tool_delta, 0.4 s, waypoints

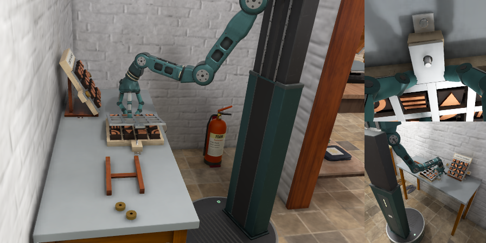R -178 592 1368, 8 95 -30, 91 -19 -36, 62, tips 0 -19 151, 28 16 152, -58 33 154. Base. Camera 637, 4 41 91, 100 -9 0

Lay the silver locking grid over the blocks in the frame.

R499502507501502500534t500484498i513507499m480511493 B500500500
